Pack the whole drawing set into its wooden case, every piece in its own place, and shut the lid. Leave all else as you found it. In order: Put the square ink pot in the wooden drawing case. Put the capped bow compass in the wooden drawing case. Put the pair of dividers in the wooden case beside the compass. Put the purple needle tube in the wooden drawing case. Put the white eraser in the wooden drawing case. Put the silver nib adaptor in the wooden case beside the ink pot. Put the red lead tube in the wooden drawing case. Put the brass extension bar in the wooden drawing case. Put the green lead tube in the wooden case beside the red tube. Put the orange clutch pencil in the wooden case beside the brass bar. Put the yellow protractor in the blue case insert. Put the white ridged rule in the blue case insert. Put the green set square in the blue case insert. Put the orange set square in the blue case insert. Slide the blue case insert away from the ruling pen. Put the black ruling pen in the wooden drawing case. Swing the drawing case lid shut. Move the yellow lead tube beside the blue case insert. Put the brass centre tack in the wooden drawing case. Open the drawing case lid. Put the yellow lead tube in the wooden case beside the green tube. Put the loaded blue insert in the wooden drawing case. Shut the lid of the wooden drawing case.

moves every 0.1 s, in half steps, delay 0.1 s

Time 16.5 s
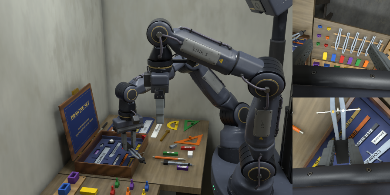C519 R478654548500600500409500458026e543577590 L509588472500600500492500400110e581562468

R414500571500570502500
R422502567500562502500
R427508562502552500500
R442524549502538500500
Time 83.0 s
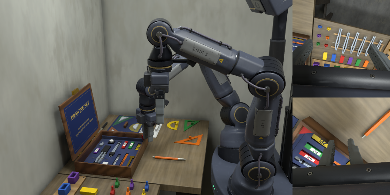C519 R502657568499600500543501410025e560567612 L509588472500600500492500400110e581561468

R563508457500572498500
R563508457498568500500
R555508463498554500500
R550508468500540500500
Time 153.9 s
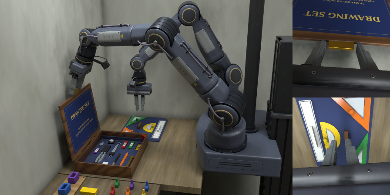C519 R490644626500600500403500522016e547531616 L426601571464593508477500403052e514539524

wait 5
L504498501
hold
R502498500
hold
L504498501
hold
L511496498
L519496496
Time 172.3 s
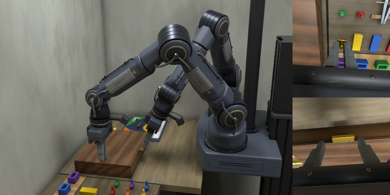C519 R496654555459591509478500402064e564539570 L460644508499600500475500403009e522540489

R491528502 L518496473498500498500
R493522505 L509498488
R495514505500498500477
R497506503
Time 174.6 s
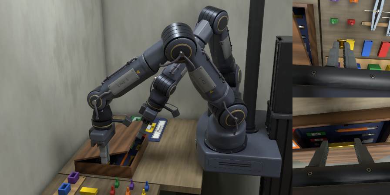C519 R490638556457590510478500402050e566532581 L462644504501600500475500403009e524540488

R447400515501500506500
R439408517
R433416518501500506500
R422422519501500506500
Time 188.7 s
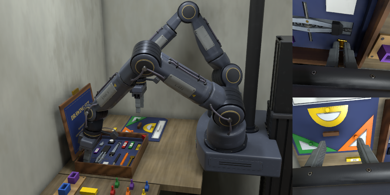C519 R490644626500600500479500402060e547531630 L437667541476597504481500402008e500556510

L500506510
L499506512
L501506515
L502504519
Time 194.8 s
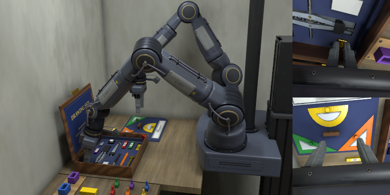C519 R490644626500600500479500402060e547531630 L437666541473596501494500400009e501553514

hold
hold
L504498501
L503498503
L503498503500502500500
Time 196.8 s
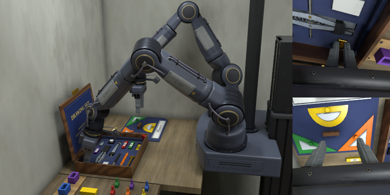C519 R490644626500600500479500402060e547532630 L437667542473596501494499400015e501554515

L502500498
hold
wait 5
R500500500500502500468 L502496500
R494504499500508500500 L502486500
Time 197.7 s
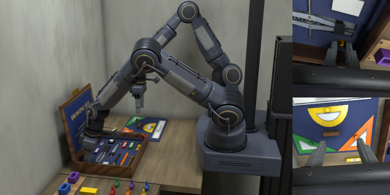C519 R490644626500600500479500402060e547531630 L437667541473596501494499400016e501554515

R484508498500516500500 L506472499500500498500
R468514497500534500500 L523454497500500492500
R458520497500552500500 L543440491500500484500
R452524495500568500500 L558430488498500473500
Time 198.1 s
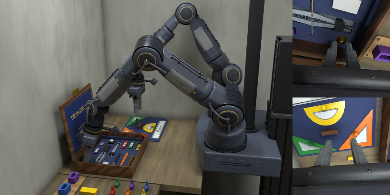C519 R485646625500600500462500408028e541535627 L440660541477597501494500400016e505549511

R452522495500576502500 L567432486499500469500
R454522496502578502500 L562442489500500473500
R454522496500578500500 L554452489498500479500
R456522496500576500500 L536468494499500487500
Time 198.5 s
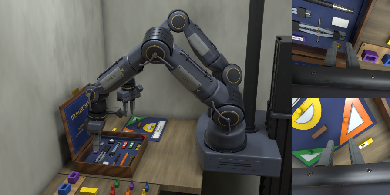C519 R475651624500600501420500440028e533542619 L452648538495600500494500400016e511543506

R455522498500578502500 L523480497500500492500
R454522496500578502500 L513490499
R454522496500572500500
R456522496500560500500 L502498500
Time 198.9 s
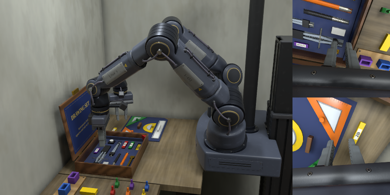C519 R465656624500600500400500491028e525550613 L456644538500600500494500400016e513542506

R462520498500548500500
R474516498500530502500
R486514499502516502500
R496508499
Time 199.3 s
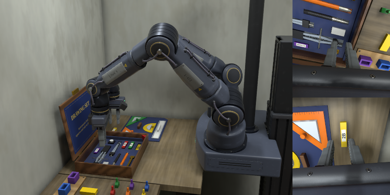C519 R458660623500600500402500521028e521557610 L456644538500600500494500400016e513542506

R500502500
hold
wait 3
R503498503
hold
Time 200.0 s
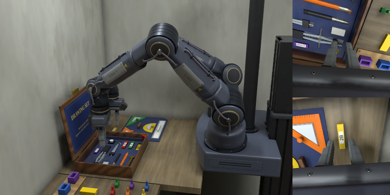C519 R457661623500600501402500522028e521557610 L456644537500600500494500400016e513542506

hold
hold
R502512500
R502526500
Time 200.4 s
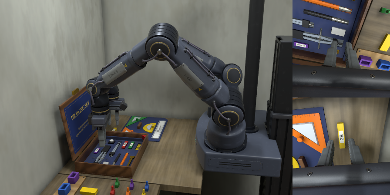C519 R457662623500600501402500522028e520558610 L456644537500600500494500400016e513542506

R502536498
R500536500498500500500
R502528500
R502516500
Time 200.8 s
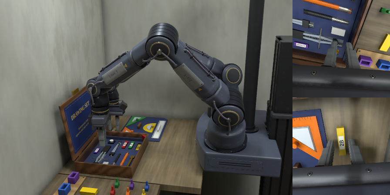C519 R457669623500600500402500522028e518562610 L456644538500600500494500400016e513542506

hold
R502502500
R502500500500500500480
hold
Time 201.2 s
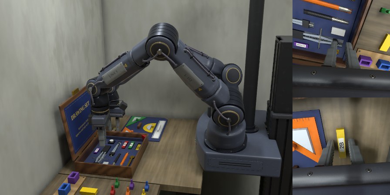C519 R457670623500600500402500522028e517563610 L456644538500600500494500400016e513542506

hold
hold
hold
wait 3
R502484502
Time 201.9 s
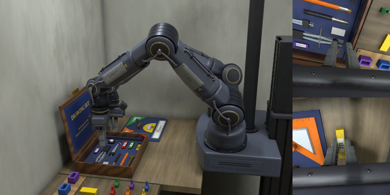C519 R457670623500600500402500522013e517563610 L456644538500600500494500400016e513542506

R502468500
R505446495
R511432488
R526434467
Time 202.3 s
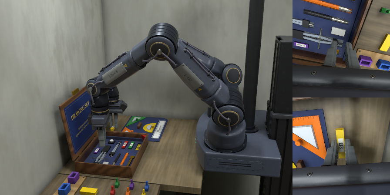C519 R458661622500600500402500522013e521556610 L456644538500600500494500400016e513542506

R541452444
R556472422
R563488410
R571498401
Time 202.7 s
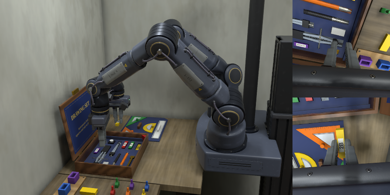C519 R468654607500600500402500522013e530547601 L456644537500600500494500400016e513542506

R571500403
R571500401
R566504406
R554518424
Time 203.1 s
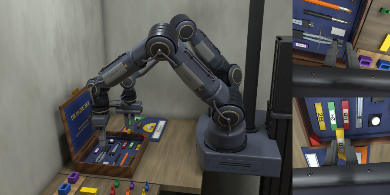C519 R481654589500600500402500522013e538543592 L456644537500600500494500400016e513542506

R541534446
R525544471
R513544487
R505534497
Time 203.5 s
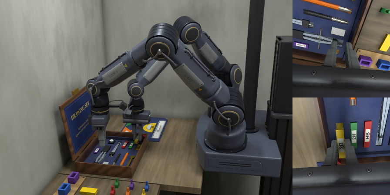C519 R488663579501600500402501522013e540546584 L456644537500600500494500400016e513542506

R502524500
R502512500
hold
hold
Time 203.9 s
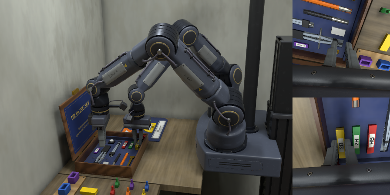C519 R488666578500600500402500522013e538547583 L456644537500600500494500400016e513542506

hold
R502500502
R502502502
R502506502
R502508502
R502508502
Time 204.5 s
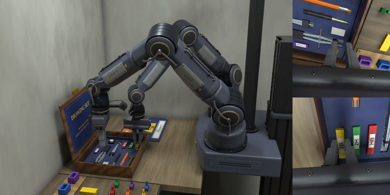C519 R488667579500600500402500522013e538548583 L456644537500600500494500400016e513542506

R502506500
hold
hold
hold
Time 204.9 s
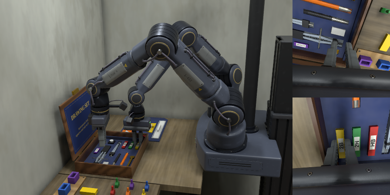C519 R488668579500600500402500522013e537549583 L456644537500600500494500400016e513542506

R502498502500500500510
R502498502500500500506
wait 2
R504492501 L503498495
R504480501 L506498481
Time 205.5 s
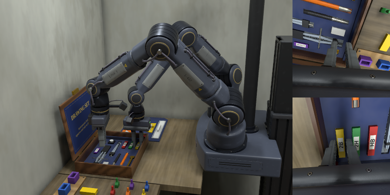C519 R488668579501600500402501522019e537548583 L456644537500600500494500400016e513542505

R503462505 L512498457
R501442513 L515498432
R501440533 L520498410
R502456564 L523498398
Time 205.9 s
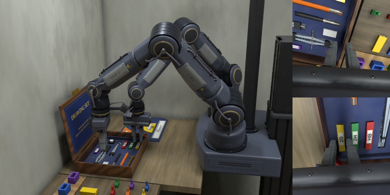C519 R488659580500600500402500522019e542542586 L458644527500600500494500400016e517540499

R504478593500500500507 L522498402
R503496613 L519498416
R502506619 L513498441
R503510624 L509498461
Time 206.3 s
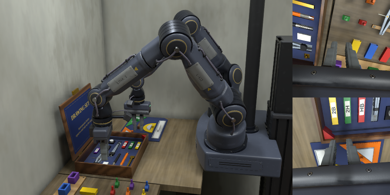C519 R488656600500600500402500522024e540539599 L462644508500600500494500400016e523538492

R504510618 L507498479
R505510616
R503508599
R502508584
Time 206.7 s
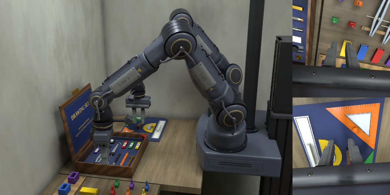C519 R489658621500600500402500522026e537539610 L462644504500600500494500400016e524538491

R503508560
R502508537
R502506519
hold
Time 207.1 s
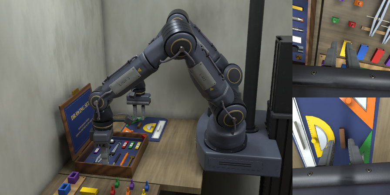C519 R489660635500600500402500522026e535540619 L462644504500600500494500400016e524538491

R502500500
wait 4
L502498502
hold
hold
hold
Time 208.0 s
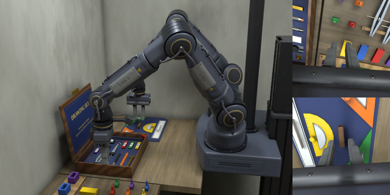C519 R489660635500600500402500522026e535540619 L462644504500600500494500400016e524538491

R502514500
R500528500
R500536500
R500534500500500502500
R502528500
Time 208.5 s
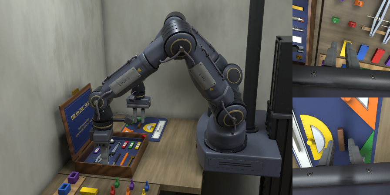C519 R488666635500600500402500522026e531544619 L462644504500600500494500400016e524538491

R502518500
R502506500
hold
hold
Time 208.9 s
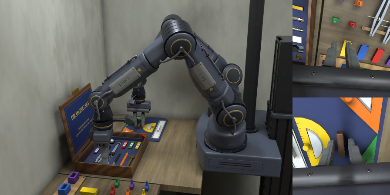C519 R488669635500600500402500522026e529545619 L462644504500600500494500400016e524538491

R502500500500500500474
hold
hold
hold
hold
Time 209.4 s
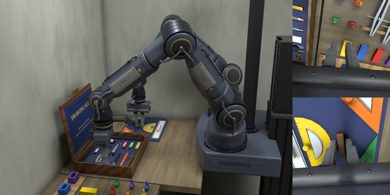C519 R488670635500600500402500522012e529545619 L462644504500600500494500400016e524538491

hold
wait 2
R502482500
R502464500
R499438496
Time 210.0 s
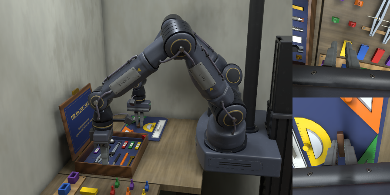C519 R488666635500600500402500522011e531543619 L462644504500600500494500400016e524538491

R497424485
R490434453
R482456422
R476482394
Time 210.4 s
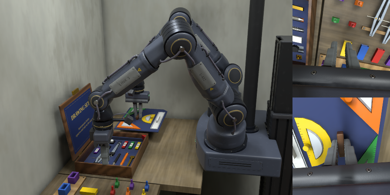C519 R486654626500600500402500522011e538538613 L462644504500600500494500400016e524538491

R471494381
R471498373
R471498371
R467498372
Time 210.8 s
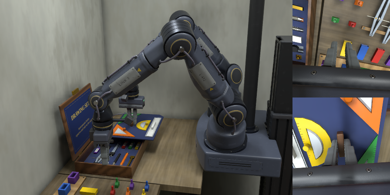C519 R480654600500600500402500522011e537541597 L462644504500600500494500400016e524538491

R462498377
R454498393
R446500410
R443500424
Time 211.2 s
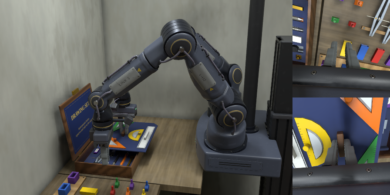C519 R470654577500600500402500522011e534550585 L462644504500600500494500400016e524538491

R445500434
R454498449
R464500461
R477504474
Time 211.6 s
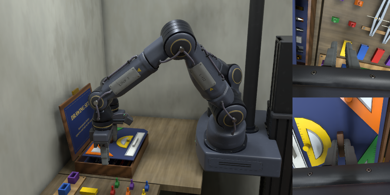C519 R460655566500600500402500522011e529561581 L462644504500600500494500400016e524538491

R487506485
R495504495
hold
hold
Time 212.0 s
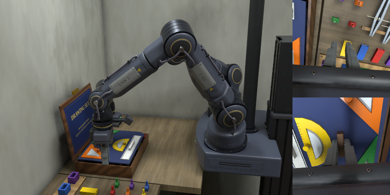C519 R458656563500600500402500522011e527564580 L462644504500600500494500400016e524538491

hold
R503498503
R503504503
R502508502
R502510502
R502508502
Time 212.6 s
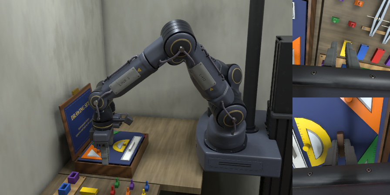C519 R458658563500600500402500522011e527564580 L462644504500600500494500400016e524538491

R503508503
R504508501
R504508501
R502508500
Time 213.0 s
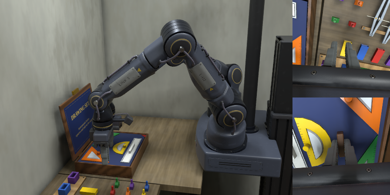C519 R458660564500600500402500522011e527565580 L462644504500600500494500400016e524538491

R502510502
R502510500
R504508501
R502504500
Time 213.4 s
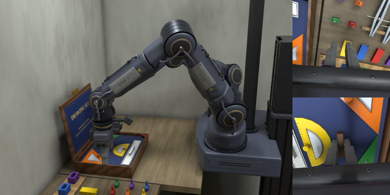C519 R458663564500600500402500522011e526567579 L462644504500600500494500400016e524538491

hold
hold
hold
R504498501500500500510
R504498501500500500506
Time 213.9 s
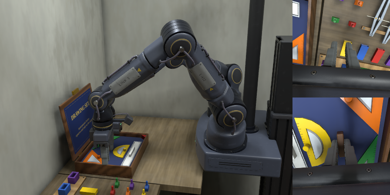C519 R458663564500600500402500522011e526567580 L462644504500600500494500400016e524538491

hold
hold
R502500502
hold
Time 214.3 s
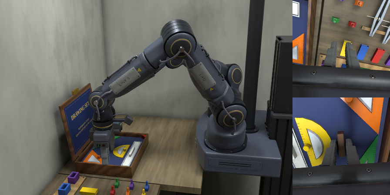C519 R458663563500600500402500522017e526567579 L462644504500600500494500400016e524538491

R502490502 L508498500
R502476500 L517498498
R502450500502492500500 L534498493
R502424502506480499500 L554498489
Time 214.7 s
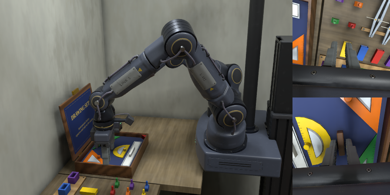C519 R458660564500600500402500522017e527565580 L464644503500600500494500400016e526537491

R495402503513464499540 L564498488
R489390504520444500540 L562498487
R478390505526430502540 L549498490
R469400510527426506540 L532498493
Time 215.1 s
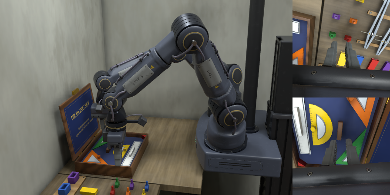C519 R456640564498599511400499490028e530560580 L476644501500600500494500400016e534532490

R461410512527424508529 L519498498
R456416513524426512500
R452414512523424515500 L504498501
R452414512520424519500
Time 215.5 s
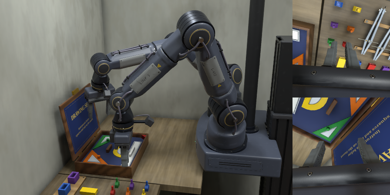C519 R447622566482595524420500441065e532557580 L479644500500600500494500400016e536532490

R452412512518426520500e528458514
R452412514514430521500e523456524
R454418512510442519500
R459426511505454515500
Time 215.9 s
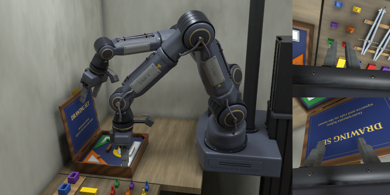C519 R437604568457588519460500408065e536548585 L479644500500600500494500400016e536532490

R467452509502470511500
R473478510503482507500
R478506505501492504500
R483522504
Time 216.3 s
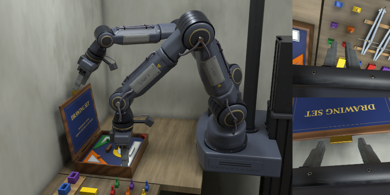C519 R430596570449585512478500402065e534548589 L479644500500600500494500400016e536532490

R487522505
R490518506
R495510503500500500476
R500506502
